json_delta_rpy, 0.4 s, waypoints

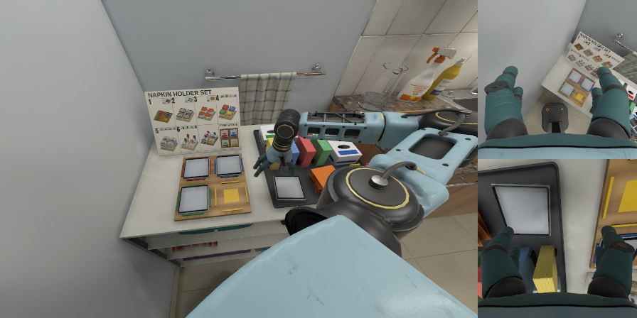R 301 -404 104, 1 0 -100, 64 77 1, 112, tips 19 -71 128, 19 71 128, -19 71 128, -19 -71 128. L 445 30 709, 63 -7 -77, -4 -100 6, 112, tips 19 66 131, 19 -66 131, -19 -66 131, -19 66 131. Base. Head -41 49. Camera 111 -54 601, 49 -43 -75, -66 -75 0

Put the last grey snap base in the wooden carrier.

{"right": {"position": {"x": -62.4, "y": -43.7, "z": -32.0}, "rotation": {"roll": 0.2, "pitch": 0.8, "yaw": -2.0}, "thumb": {"thumb_x": 0.0, "thumb_y": 0.2, "thumb_z": 0.0}, "index": {"index_x": 0.0, "index_y": -0.9, "index_z": -0.1}, "middle": {"middle_x": 0.0, "middle_y": -0.9, "middle_z": -0.1}, "ring": {"ring_x": 0.0, "ring_y": 0.1, "ring_z": 0.1}}, "left": {"rotation": {"roll": -0.2, "pitch": 0.1, "yaw": -0.3}}, "base": {"forward": 0.2, "left": 0.1, "turn_left": 0.0}}
